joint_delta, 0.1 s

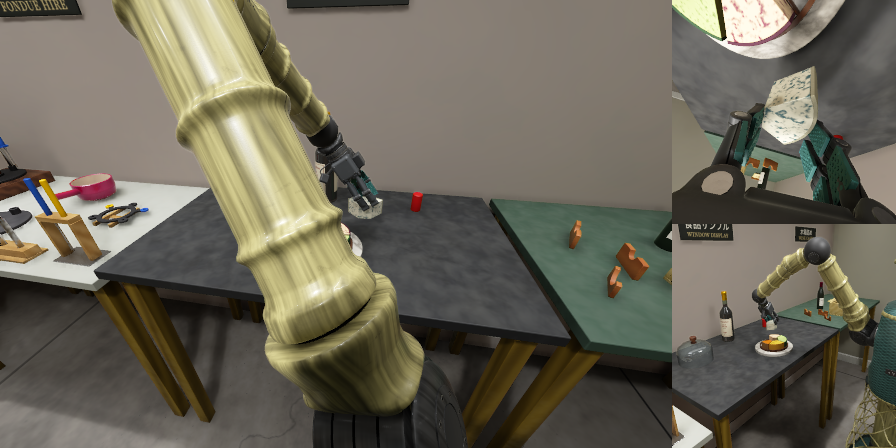R joints 147 11 -72 110 -9 -53 -79, 232 -791 142, -56 -13 -82, 23 -97 0, 56. Torso joints 569. Base. Head -70 32. Camera 80 -86 492, 29 -80 -53, -94 -34 0

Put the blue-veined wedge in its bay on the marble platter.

R490462544510515495499495 B500500500
